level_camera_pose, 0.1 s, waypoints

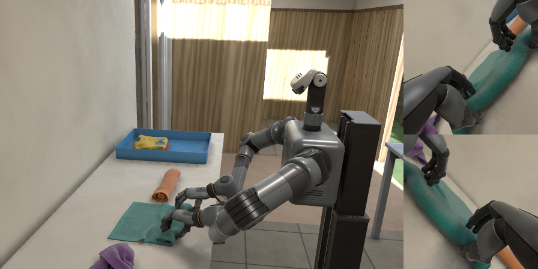R -53 777 1361, -46 88 12, -89 -46 -5, 35, tips 16 21 124, 26 72 125, 6 74 125, -15 72 121. L -89 778 1195, -46 88 11, 76 45 -47, 35, tips 16 -22 123, 26 -73 125, 6 -74 125, -15 -73 121. Base. Camera 1605, 1 30 95, 100 -3 0
R487694590454588512411454495035t500500500i500500500m500500500r500500500 L478694549454588511576545453035t500500500i500500500m500500500r500500500 B500500500

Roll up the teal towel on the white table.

R486695591453587512412453495031t500502500i500496500m500497500r500497500 L477695549453587511575547453032t500499500i499503500m500503500r500503500
